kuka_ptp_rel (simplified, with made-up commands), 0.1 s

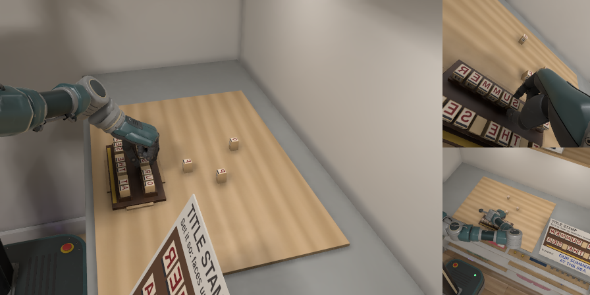R joints 92 74 -122 131 -151 56 -99, 432 -230 45, 0 -1 -100, 100 0 0, 8, tips 15 30 124, 15 62 125, 7 45 63, -10 42 56, -22 42 51. Torso joints 678. Base. Camera 390 -1030 643, 23 78 -58, 96 -27 1

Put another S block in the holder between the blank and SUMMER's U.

PTP_REL {A1 0.11, A2 0.08, A3 0.07, A4 0.09, A5 0.19, A6 0.05, A7 -0.15}
GRIP(0.0)
